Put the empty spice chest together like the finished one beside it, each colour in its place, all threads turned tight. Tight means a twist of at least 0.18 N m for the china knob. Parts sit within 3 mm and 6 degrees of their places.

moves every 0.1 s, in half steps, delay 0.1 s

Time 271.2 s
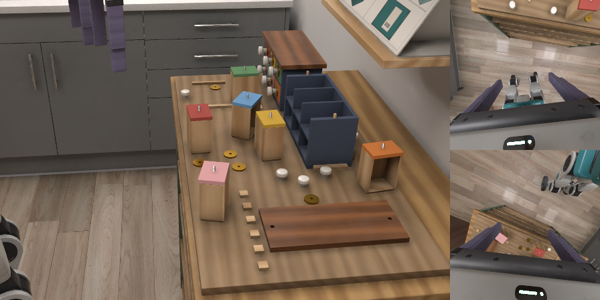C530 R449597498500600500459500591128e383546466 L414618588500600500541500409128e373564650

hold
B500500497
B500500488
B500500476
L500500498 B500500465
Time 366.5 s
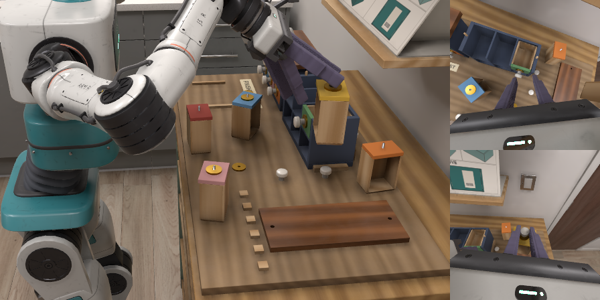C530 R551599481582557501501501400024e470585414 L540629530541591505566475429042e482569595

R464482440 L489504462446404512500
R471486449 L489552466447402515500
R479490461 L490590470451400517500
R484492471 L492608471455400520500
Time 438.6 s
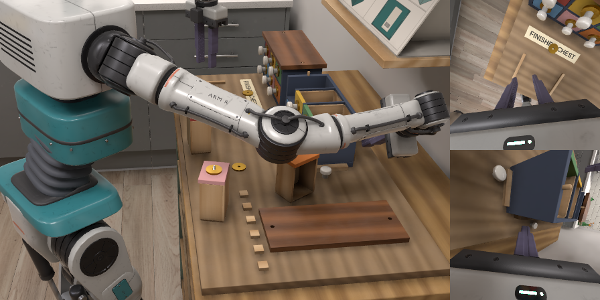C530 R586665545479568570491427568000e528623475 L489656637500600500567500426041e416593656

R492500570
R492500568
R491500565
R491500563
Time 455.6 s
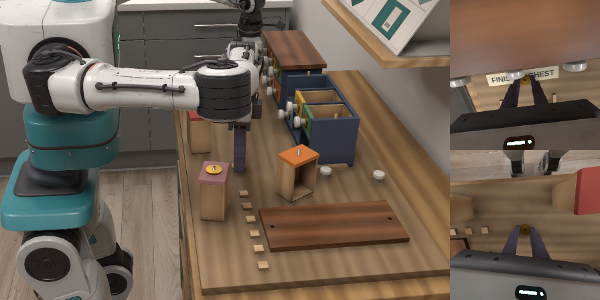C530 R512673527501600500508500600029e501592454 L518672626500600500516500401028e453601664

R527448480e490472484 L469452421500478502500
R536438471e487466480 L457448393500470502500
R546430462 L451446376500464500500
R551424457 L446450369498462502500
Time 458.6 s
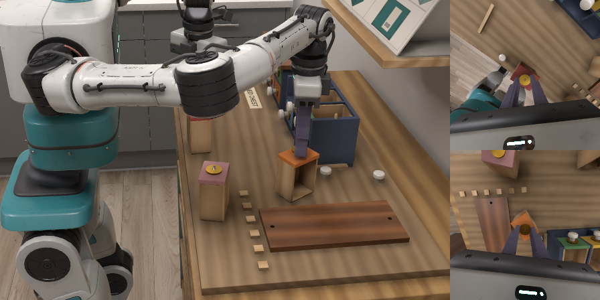C530 R542649503500600500508500600029e496585443 L487649550500600500580500440028e482583626

R500506502 L500508500
hold
L500502500
hold
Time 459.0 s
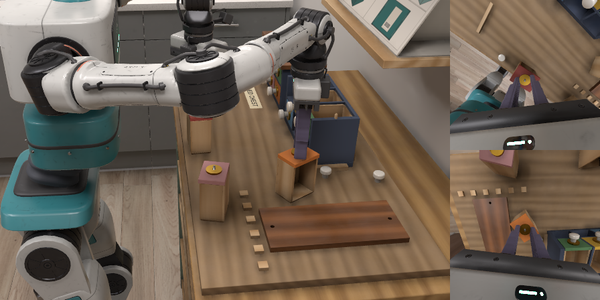C530 R542650503501600500508500600029e496585443 L487650550500600500580500440028e483583626

hold
R500500500500500502517 L500500500500500500517
hold
hold
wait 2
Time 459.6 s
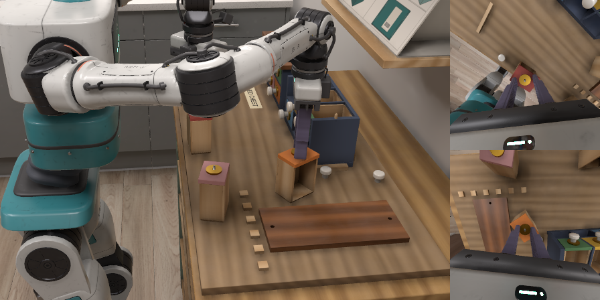C530 R542650503500600500508500600033e496585444 L487650550500600500580500440045e483583626

hold
hold
R500498498 L500498500
R500494500 L500496502
R498486502502496500500 L499490504
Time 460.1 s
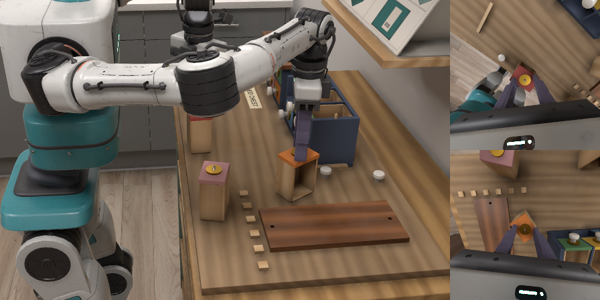C530 R542649503500600500508500600046e496585444 L487650550500600500580500440045e482583626

R495478503500490500500 L499484506500498500500
R489470505500472500500 L499480510500494500500
R480464511500450500500 L498476516500490500500
R476462525500430500500 L494476525500486500500
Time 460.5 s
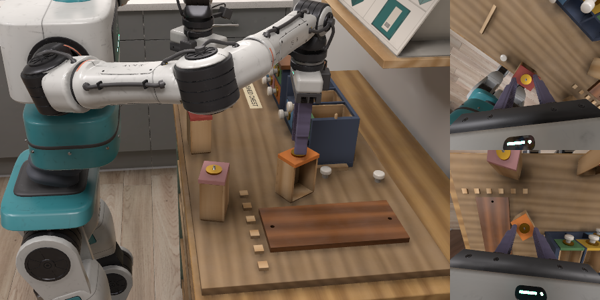C530 R540644504500600500492500600046e495583444 L487646552500600500582500442045e481581628

R480464538500414500500e505484523 L491478535500482500500e479482531
R503482549500408500500e513488538 L490484545500478500500
R527506550500412500500 L489492549500474500500
R551540542500420500500 L491506549500472500500
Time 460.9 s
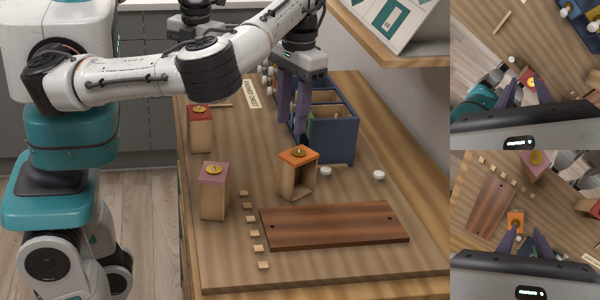C530 R538638513500600500433500575046e499582452 L485642561501600500590499455045e475579637

R566566530500428500500 L492524545502470502500
R570582518500436498500 L493546537502468502500
R565586511500442498500 L494562529500464500500
R554578506500454498500 L495570523500464500500
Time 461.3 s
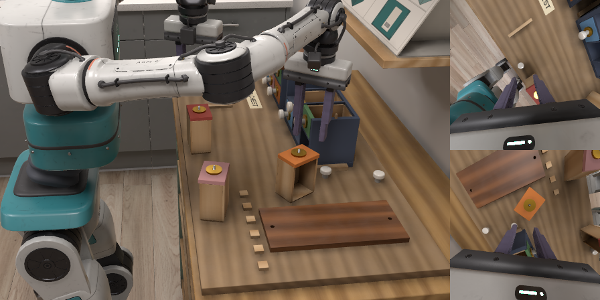C530 R552653519499600500405499531046e504591464 L483649570500600500598500478045e471583645

R542566504500466498500e508528531 L495570520500468500500
R528546502501478496500 L496562516500474500500e494522515
R514528502501490496500 L496550512500480500500
R504514501500496498500 L499532506500488500500
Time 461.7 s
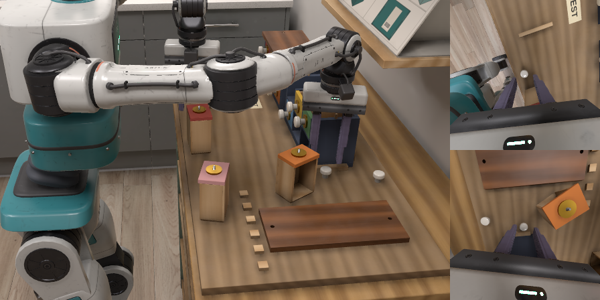C530 R560665520500600500400500508046e505596469 L482663574500600500600500501045e470589648

L499518504500494500500
hold
R500500500 L500502500
hold
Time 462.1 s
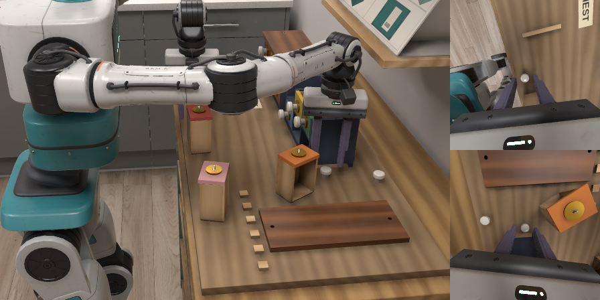C530 R560667520500600500400500507046e505596469 L482667575500600500600500505045e470590648

hold
hold
R500506500 L500504500
R500514500 L500512500
R500522500 L500520500
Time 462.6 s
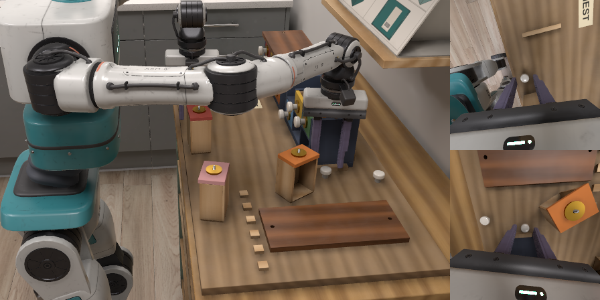C530 R560668520500600500400500507046e505597469 L482668575500600500600500505045e470591648

R500524500 L498524498
R500522500502500500500 L500520498
R500516500 L500514500
L500508500
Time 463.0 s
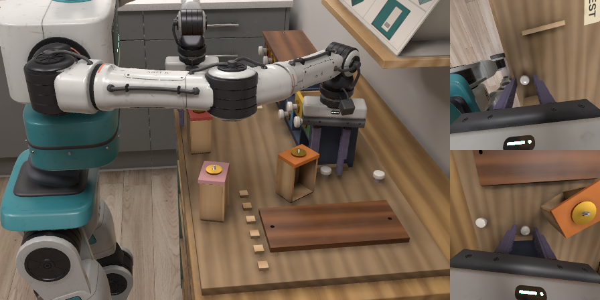C530 R560673520500600501400500507046e505600468 L482673574500600500600500505045e471593648

R500502500
hold
R500500500500500500460 L500500500500500500460
R500500500500500500460 L500500500500500500460
R500500500500500500460 L500500500500500500460
R500500500500500500463
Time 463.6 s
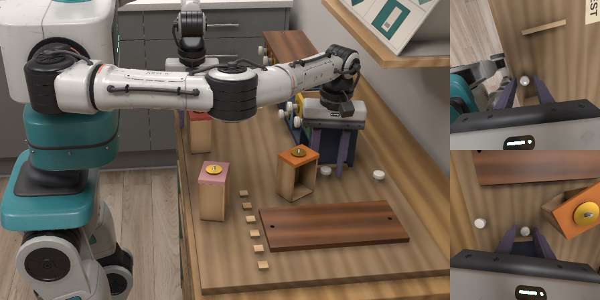C530 R560673520500600501400500507027e505600468 L482673574500600500600500505045e471594648

hold
L500500500500500500471
hold
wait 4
R500496500 L500494500
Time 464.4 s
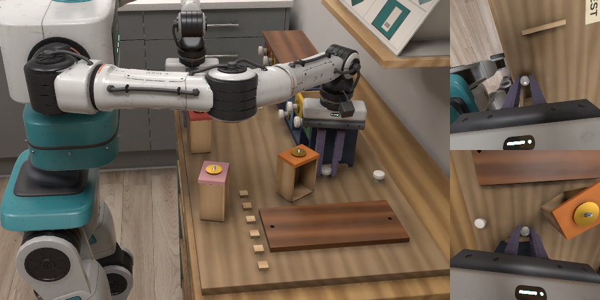C530 R560673520500600501400500507024e505600468 L482673574500600500600500505023e471594648

R498488500500496500500 L500488500500496500500
R494468497500488500500 L500472500500482500500
R488450496500476500500 L500458500500466500500
R479428493500458500500 L500444500500442500500
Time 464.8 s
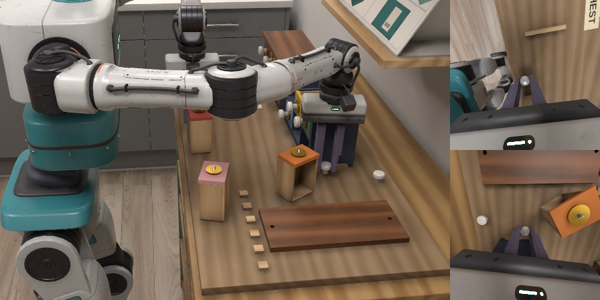C530 R559667519500600501400500497024e505597466 L482667574500600500598500519023e470591648

R471410490500442500500 L500434502502420500500e490454501
R467394487500428500500 L500430500502406500500
R462388486500418502500e487444480 L500432498500400500500
R456390484500414502500 L501438492500396500500
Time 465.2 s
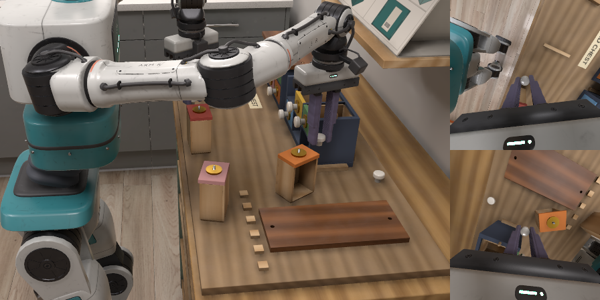C530 R552644517500600501415501447024e502587460 L482652574500600500564500577023e468581648

R454398479500412500500 L502444486500394500500
R454418471500410500500 L506456471500396500500e502450472
R456444467500410500500e481476463 L510468457500396500500
R465480465500410502500e479482461 L514480445500394500500
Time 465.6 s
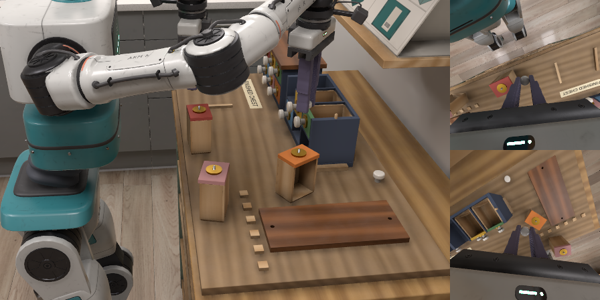C530 R541626511501600501468501405024e498579452 L483642568500600500490500599023e468570642

R477514464500414502500e484500459 L515486437500396500500
R492544471500422500500e491520464 L513492437500402500500
R506564475500432500500 L512496443500410500500
R512562486500448500500 L510502457498428500500
